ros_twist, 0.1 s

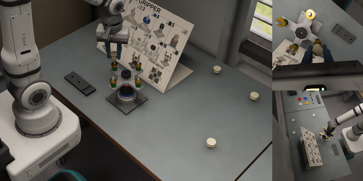R 396 -40 194, -2 0 -100, -58 81 1, 27. Base. Camera -301 -833 1068, 50 49 -71, 70 -72 0

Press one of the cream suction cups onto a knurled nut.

twist: {linear: {x: 0.000, y: 0.000, z: 0.000}, angular: {x: 0.00, y: 0.00, z: 0.00}}
gripper: {position: 0.024}
cmd_vel: {linear: {x: 0.000, y: 0.000}, angular: {z: 0.00}}
